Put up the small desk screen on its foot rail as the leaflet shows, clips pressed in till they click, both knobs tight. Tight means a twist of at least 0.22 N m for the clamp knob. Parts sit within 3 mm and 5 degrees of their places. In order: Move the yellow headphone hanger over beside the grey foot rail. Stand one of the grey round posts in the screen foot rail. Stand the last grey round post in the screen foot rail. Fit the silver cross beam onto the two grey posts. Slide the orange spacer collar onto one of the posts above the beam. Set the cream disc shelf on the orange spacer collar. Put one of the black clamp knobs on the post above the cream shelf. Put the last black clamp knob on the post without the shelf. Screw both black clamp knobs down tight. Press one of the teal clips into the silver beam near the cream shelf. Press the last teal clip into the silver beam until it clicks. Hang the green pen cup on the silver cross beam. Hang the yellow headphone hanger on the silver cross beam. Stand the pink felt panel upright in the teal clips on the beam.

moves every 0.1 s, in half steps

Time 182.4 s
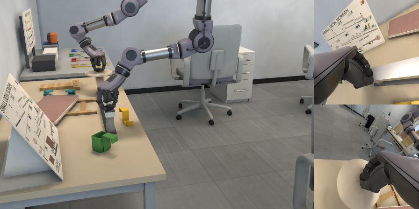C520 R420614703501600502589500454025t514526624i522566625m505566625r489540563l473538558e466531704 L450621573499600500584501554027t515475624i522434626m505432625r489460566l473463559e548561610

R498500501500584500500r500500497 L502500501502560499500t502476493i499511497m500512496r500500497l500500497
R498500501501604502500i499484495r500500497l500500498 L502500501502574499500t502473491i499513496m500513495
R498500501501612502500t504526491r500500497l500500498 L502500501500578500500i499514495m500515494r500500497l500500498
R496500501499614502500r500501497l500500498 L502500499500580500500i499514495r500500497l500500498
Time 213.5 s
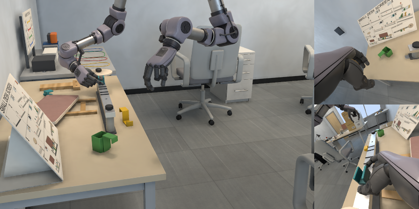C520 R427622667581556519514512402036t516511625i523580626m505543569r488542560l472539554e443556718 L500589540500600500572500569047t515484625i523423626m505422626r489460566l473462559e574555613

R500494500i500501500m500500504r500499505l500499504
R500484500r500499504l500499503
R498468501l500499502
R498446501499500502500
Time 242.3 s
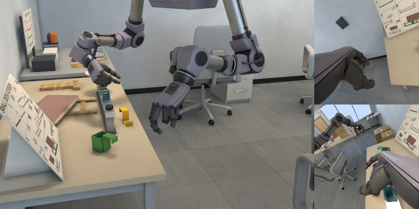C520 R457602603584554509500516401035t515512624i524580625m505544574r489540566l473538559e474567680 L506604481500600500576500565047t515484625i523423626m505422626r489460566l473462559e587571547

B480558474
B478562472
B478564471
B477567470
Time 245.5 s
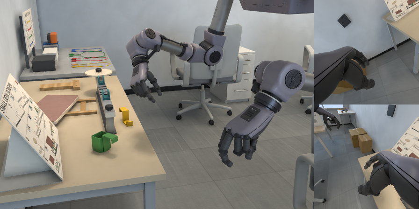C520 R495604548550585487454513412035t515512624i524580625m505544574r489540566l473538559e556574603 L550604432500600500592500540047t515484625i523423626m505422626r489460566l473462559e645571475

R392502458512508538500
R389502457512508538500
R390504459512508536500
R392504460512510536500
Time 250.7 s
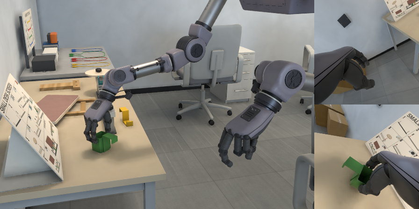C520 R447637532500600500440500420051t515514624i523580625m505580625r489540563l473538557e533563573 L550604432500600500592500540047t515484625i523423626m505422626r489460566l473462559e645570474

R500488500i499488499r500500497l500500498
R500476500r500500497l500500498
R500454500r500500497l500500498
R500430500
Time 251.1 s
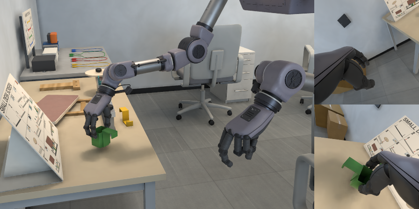C520 R447629532500600500440500420051t514514624i523579625m505580625r489540559l473538555e535564574 L550604432500600500592500540047t515484625i523423626m505422626r489460566l473462559e645570474

R500406500r500501497l500501498
R500390500
R500388506500506500500
R500398516499512498500t502521497r500501499l500501498
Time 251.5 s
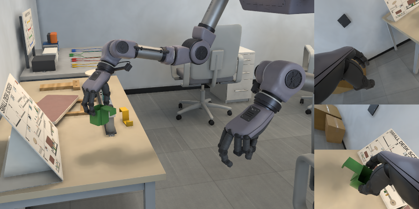C520 R447607533499600500438500422051t514514624i523579625m505580625r488541557l473539553e538566574 L550604432500600500592500540047t515484625i523423626m505422626r489460566l473462559e645570474

R501420535499522498500
R502440553499534498500
R503464574500548500500r500501499l500501499
R502486588500556500500
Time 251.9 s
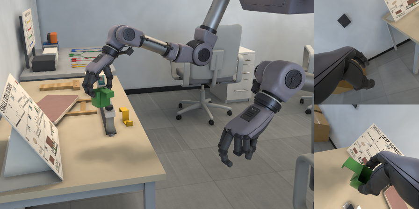C520 R448596545500600500419499442051t514514624i523579625m505580625r488542556l472540551e541568579 L550604432500600500592500540047t515484625i523423626m505422626r489460566l473462559e645570474

R504496594500562500500
R503498598502566499500
R503500598502566499500
R504502600500566500500
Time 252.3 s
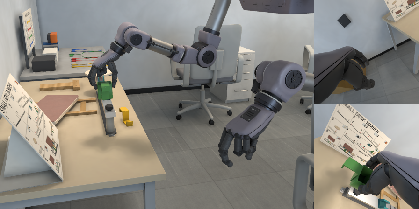C520 R449596563500600500402500480051t514514624i523579625m505580625r488543555l472540551e547572589 L550604432500600500592500540047t515484625i523423626m505422626r489460566l473462559e645570474

R504500602500566500500
R503500598502566499500
R504500600502568499500
R504502600502566499500
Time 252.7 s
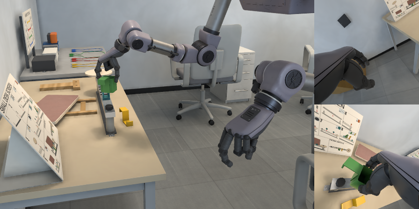C520 R450596587500600499406500534051t514514624i523579625m505580625r488543555l472540551e549572599 L550604432500600500592500540047t515484625i523423626m505422626r489460566l473462559e645570474

R504502600502566499500
R504500600502566499500t503522496
R504500600501566498500
R503502598499566498500
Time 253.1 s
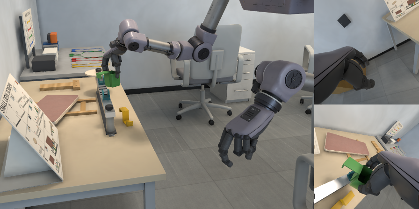C520 R451596608500600499432500573051t515514624i523579625m505580625r488543555l472540551e546570610 L550604432500600500592500540047t515484625i523423626m505422626r489460566l473462559e645570474

R503502597500564500500
R502504595502562499500
R502508578501552498500
R503514559501540498500
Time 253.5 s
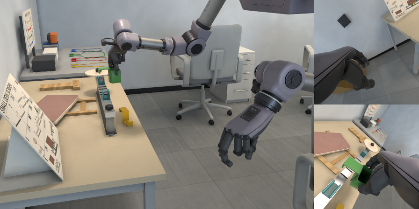C520 R452597626500600499467501595051t515514624i523579625m505580625r488543555l472540551e540565619 L550604432500600500592500540047t515484625i523423626m505422626r489460566l473462559e645570474

R502518539502526499500
R502520522502514499500
R500516508500506500500
R501510502
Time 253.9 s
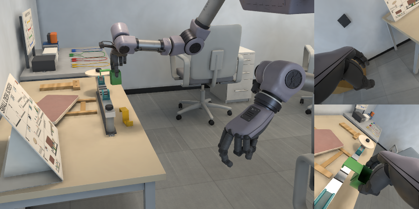C520 R452601630500600500477500597051t515514624i523579625m505580625r488543555l472540551e539564620 L550604432500600500592500540047t515484625i523423626m505422626r489460566l473462559e645570474

R500506500
hold
hold
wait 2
R499512498
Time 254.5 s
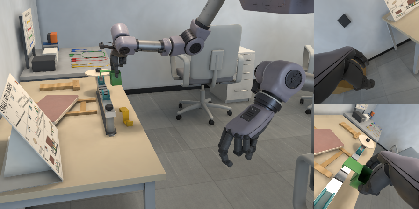C520 R452602630500600500477500597051t515514624i523579625m505580625r488543555l472540551e539564620 L550604432500600500592500540047t515484625i523423626m505422626r489460566l473462559e645570474

R498528499
R496554499501500502500
R496572499
R497578497
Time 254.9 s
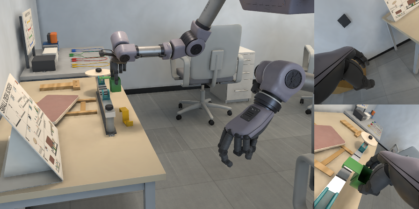C520 R452612630499600500477500597051t515514624i523579625m505580625r488543555l472540551e540566616 L550604432500600500592500540047t515484625i523423626m505422626r489460566l473462559e645570474

R495570497
R496546499
R498522501
R500508500499500502500t501521496
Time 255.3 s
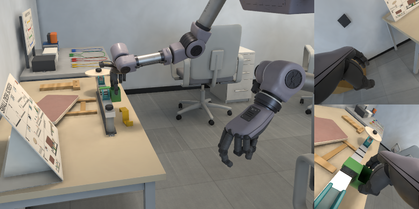C520 R451622630499600500477500597051t515514624i523579625m505580625r488543555l472540551e539566613 L550604432500600500592500540047t515484625i523423626m505422626r489460566l473462559e645570474

hold
hold
hold
hold
R496502499
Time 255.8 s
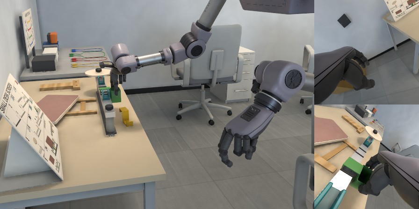C520 R451623630499600499477500597051t515514624i523579625m505580625r488543555l472540551e539567613 L550604432500600500592500540047t515484625i523423626m505422626r489460566l473462559e645570474

R494506500
R494508500
R496510499
R498514501
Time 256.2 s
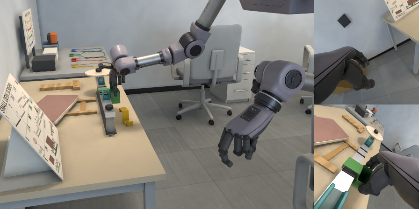C520 R450624630499600499477500597051t515514624i523579625m505580625r488543555l472540551e538566612 L550604432500600500592500540047t515484625i523423626m505422626r489460566l473462559e645570474

R500514500501500502500
R500512500
R500508500
hold
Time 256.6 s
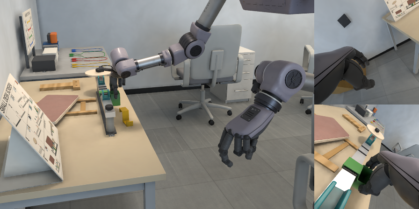C520 R450627630498600500477500597051t515514624i523579625m505580625r488543555l472540551e538567611 L550604432500600500592500540047t515484625i523423626m505422626r489460566l473462559e645570474

hold
R500500500
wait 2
R500504500
R500508500
R498508501
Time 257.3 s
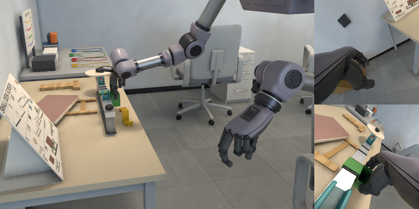C520 R450628630498600500477500597051t515514624i523579625m505580625r488543555l472540551e538567610 L550604432500600500592500540047t515484625i523423626m505422626r489460566l473462559e645570474

R498506499
R498502499
R496500499
hold
hold
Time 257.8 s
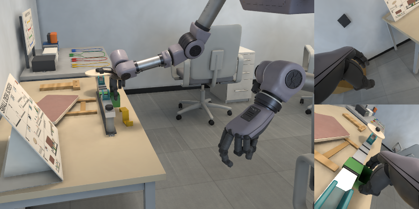C520 R450629630498600500477500597051t514514624i523579625m505580625r488543555l472540551e537566610 L550604432500600500592500540047t515484625i523423626m505422626r489460566l473462559e645570474

Rt503516498i500492499m500492499
R498496499t501505500i500497500m500497500
Rt500499500i500501500m500501500
hold
Ri500501500m500501500
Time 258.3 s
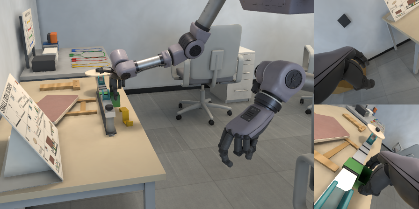C520 R449628630498600500477500597054t514512624i524580626m505581625r488543555l472540551e537566610 L550604432500600500592500540047t515484625i523423626m505422626r489460566l473462559e645570474

Rt500499500i500501500m500501500
Rt500497500i500503500m500503500
Rt501493500i501506500m500506500r500499503l500499502
Ri501506500m500506500r500498506l501498505
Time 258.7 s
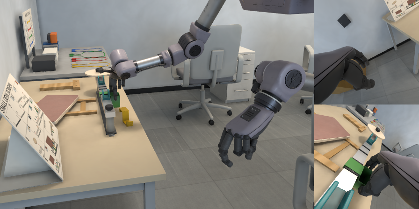C520 R449628630498600500477500597061t514509624i524584626m505584625r488542556l472540551e537566610 L550604432500600500592500540047t515484625i523423626m505422626r489460566l473462559e645570474

Rt501496500r500497507l501498506
Rr500499506l500498505
R500496500t500501500i500499500m500499500r500500504l500499504
R500488500i500499500m500499500r500500503
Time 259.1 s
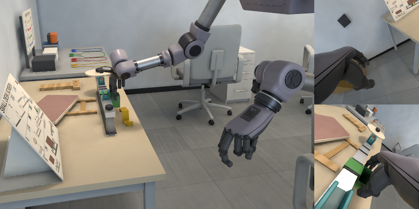C520 R449628630498600500477500597068t515505624i524588626m505588625r489540564l473537558e537566610 L550604432500600500592500540047t515484625i523423626m505422626r489460566l473462559e645570474

R500474500r500500502
R498458501
R501444498500498500500
R505432488
